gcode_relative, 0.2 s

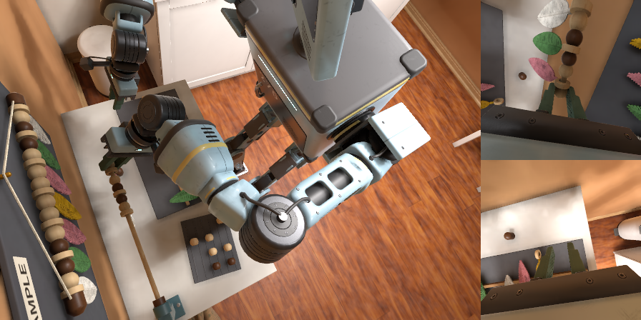R 487 -255 117, 34 -1 -94, -9 -100 -2, 26. L 571 -35 219, 64 -6 -77, 76 -8 64, 23. Base. Camera 549 265 919, -34 -22 -92, -84 51 19

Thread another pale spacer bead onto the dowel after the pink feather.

T2 G91 G1 X0.2 Y0.7 Z-0.4 A0.0 B0.0 C0.0 S0.0
